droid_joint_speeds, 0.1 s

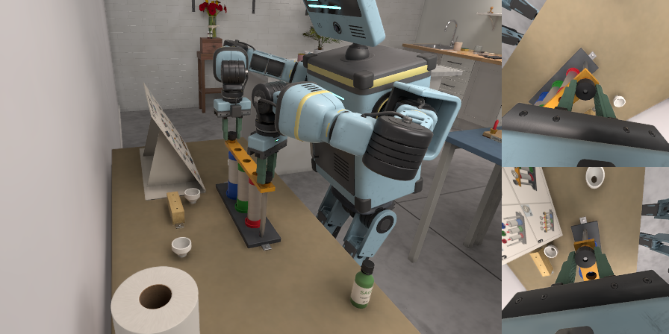R joints 117 32 -96 111 -78 88 166, 400 -111 1098, 0 -1 -100, -100 -4 0, 33. L joints 113 46 -90 117 100 -93 -164, 396 192 1100, 0 0 -100, 82 57 0, 32. Torso joints 498. Base. Camera 706 910 1513, -31 -84 -45, -94 33 4

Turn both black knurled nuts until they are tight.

[0.83, -0.14, -0.97, 0.00, 0.49, -0.75, 0.34, 0.78, -0.36, 0.01, 0.44, 0.01, -0.14, -0.26, -0.49, 0.79, 0.000, 0.000, 0.000, 0.00]
